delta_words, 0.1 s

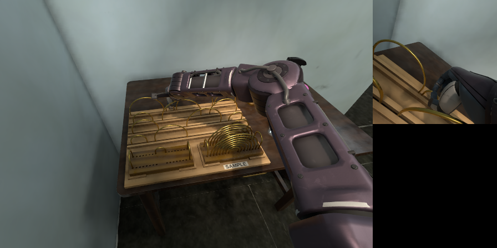R -67 453 543, -13 99 7, -18 -9 98, 0, tips 15 33 90, 16 44 91, 5 37 59, -8 33 53, -17 34 48. Base. Head -12 46. Camera 1245, 0 72 70, 100 0 0

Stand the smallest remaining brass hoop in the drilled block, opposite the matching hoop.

R right 1 down 1 tipaway 0t501511494i502490494m500500498r500500497l500500498 B500500500 E500500
